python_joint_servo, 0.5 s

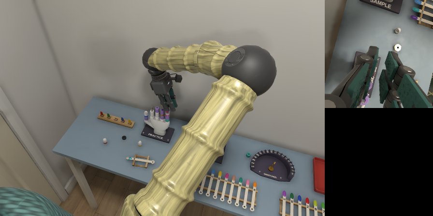R joints 133 34 32 102 -64 -77 149, 720 -315 1008, -15 -31 -94, -96 28 6, 14. Torso joints 630. Base. Camera -42 -338 1824, 67 5 -74, 8 -100 0
arm.servo_j([2.325, 0.586, 0.567, 1.782, -1.125, -1.348, 2.609])
arm.gripper.move(0.014)
torso.move(0.630)
base.move(0.000, 0.000, 0.000)

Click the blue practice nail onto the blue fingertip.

arm.servo_j([2.280, 0.455, 0.644, 1.733, -1.094, -1.331, 2.694])
arm.gripper.move(0.018)
